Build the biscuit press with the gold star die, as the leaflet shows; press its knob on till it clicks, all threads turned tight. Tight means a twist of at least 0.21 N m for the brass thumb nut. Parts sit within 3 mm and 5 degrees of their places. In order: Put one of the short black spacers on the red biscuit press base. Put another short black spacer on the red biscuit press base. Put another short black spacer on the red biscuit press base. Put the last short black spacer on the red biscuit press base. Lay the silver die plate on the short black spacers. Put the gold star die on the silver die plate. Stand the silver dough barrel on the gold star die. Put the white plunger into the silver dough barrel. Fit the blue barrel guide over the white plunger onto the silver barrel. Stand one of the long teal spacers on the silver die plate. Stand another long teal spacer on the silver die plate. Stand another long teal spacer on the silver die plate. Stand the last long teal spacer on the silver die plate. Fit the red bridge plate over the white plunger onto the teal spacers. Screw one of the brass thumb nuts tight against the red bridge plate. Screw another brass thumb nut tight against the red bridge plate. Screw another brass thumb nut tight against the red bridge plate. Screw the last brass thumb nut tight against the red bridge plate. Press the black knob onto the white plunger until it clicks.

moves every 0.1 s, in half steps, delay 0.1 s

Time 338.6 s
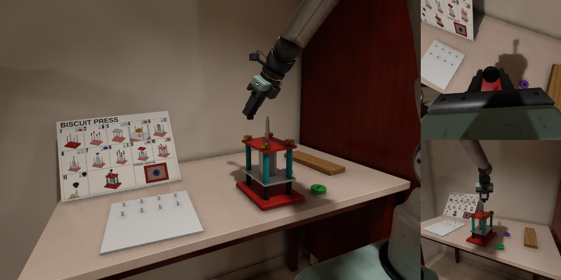C513 R532525450457581539567500574036e577436349

R541466450
R528482468
R515506484
R506524496
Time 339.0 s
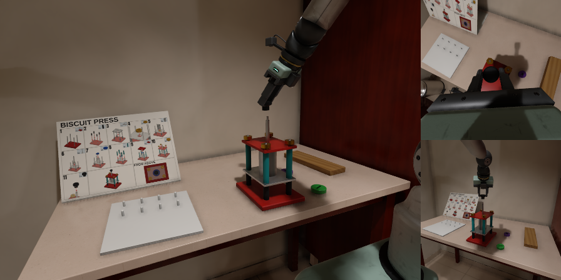C513 R541518438457582538566500575036e577432334

R499520502
hold
hold
R500500500
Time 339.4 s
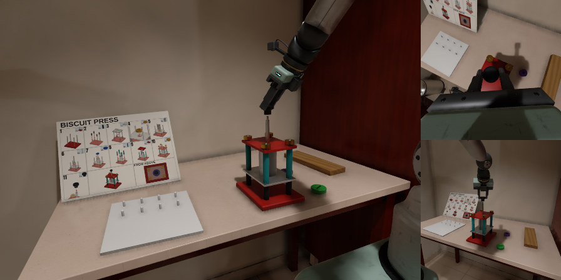C513 R542521438457582538566500575036e578432335

hold
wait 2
R500508500
R500514500
R500516500
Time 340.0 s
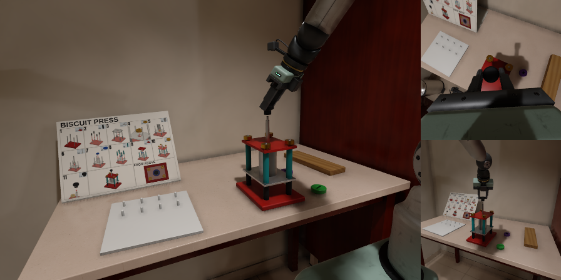C513 R542521438457582538566500575036e578432335

R500512500
R500506500
R500502500
hold
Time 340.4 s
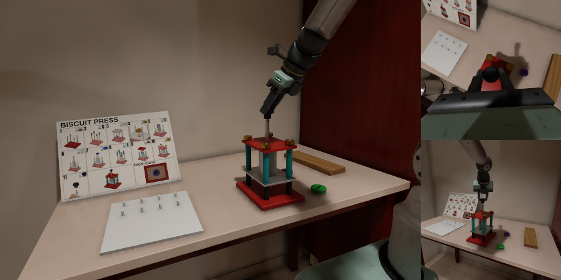C513 R542524438457582538566500575036e578433337

hold
R500508500
R500514500
R500516500
R501520498
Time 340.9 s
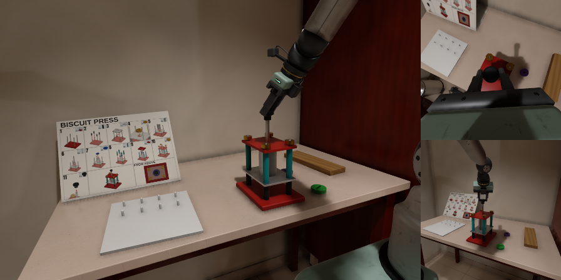C513 R542525438457582538566500575036e578433337

R500528500
R500534500
R498534499
R499534497
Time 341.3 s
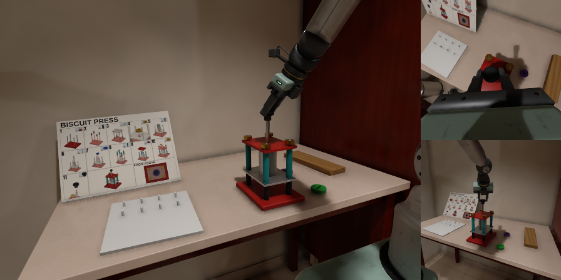C513 R542526438456580540566499575036e578433338

hold
hold
R499520497
R499508497
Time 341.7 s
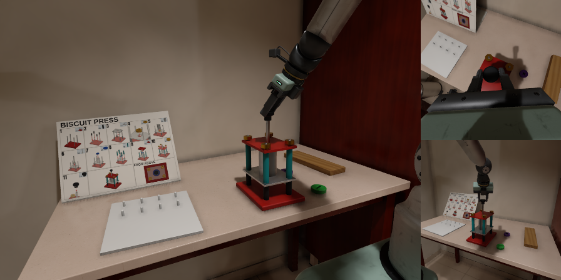C513 R542526438456580540566499575036e578433337

R499494497
R499484497
R498484499
hold
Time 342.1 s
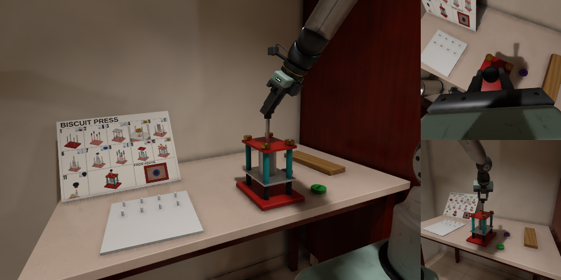C513 R542523438457582539566499575036e578433336

hold
hold
hold
R499486497
R499476497
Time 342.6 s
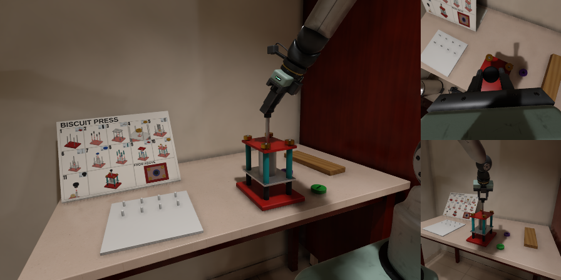C513 R542523438457582538566499575036e578433336

R499482497
hold
hold
R498510499
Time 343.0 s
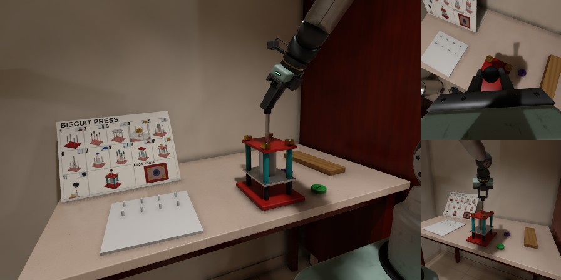C513 R542520438458582539566499575036e577432334

R498520499
R498526499
R501524498
R501514498
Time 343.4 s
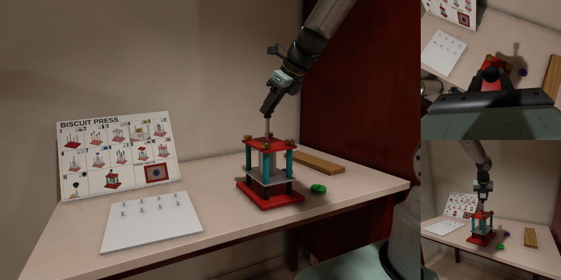C513 R542524438457582539566499575036e578433336

hold
hold
R499500497497500501522
hold
hold
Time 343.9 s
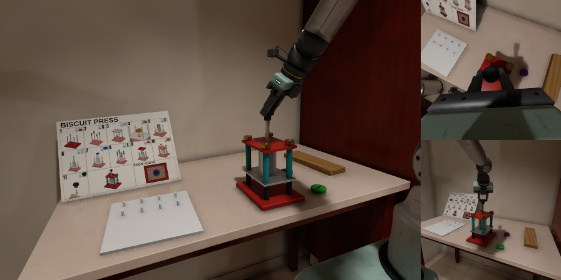C513 R542526438457582539566500575045e578433337

R502500501500500500500
hold
hold
R513476490
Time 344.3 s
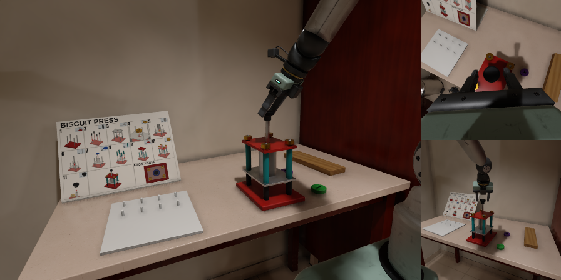C513 R542526437457582538566500575058e578433337

R525448473
R535430454
R537428439
R534432425e482500398
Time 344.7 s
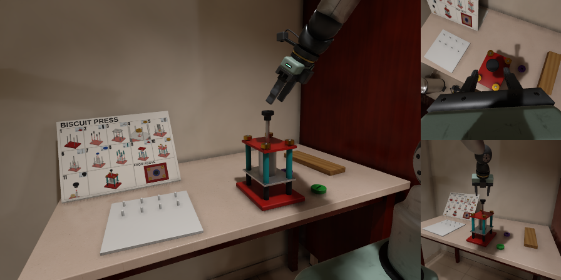C513 R547514430457582538566500575058e577431327

R528440418
R518454432
R513470451
R507486477
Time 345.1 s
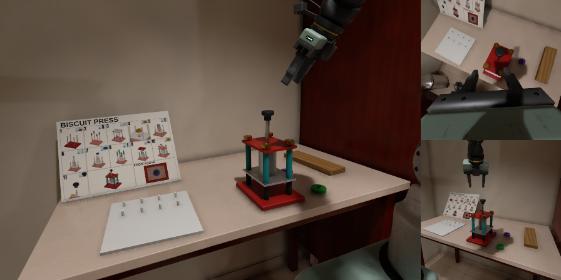C513 R553502415457582539566500575058e573432306

R503496493
hold
hold
hold
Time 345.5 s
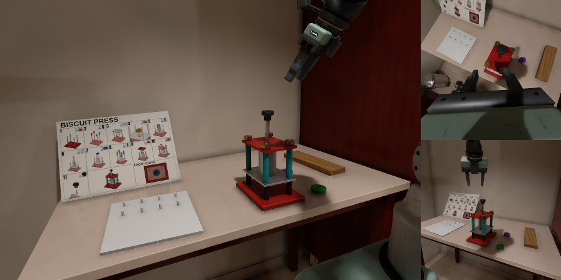C513 R554501413457582538566500575058e573433302

hold
hold
hold
hold
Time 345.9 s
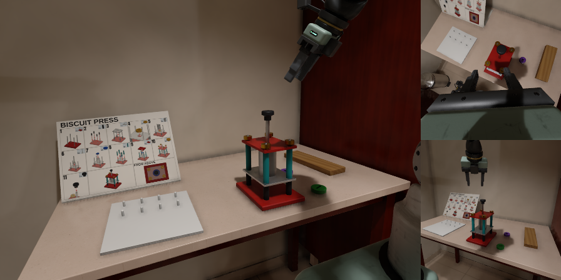C513 R554501413457582538566500575058e573433302

hold
hold
hold
hold
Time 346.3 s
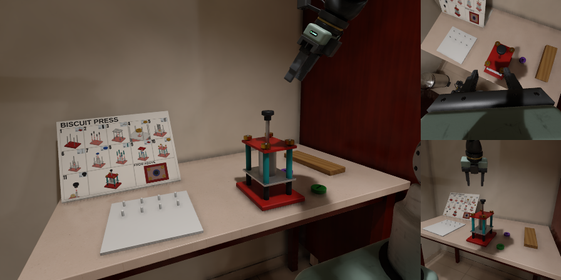C513 R554501413457582538566500575058e573433302

done
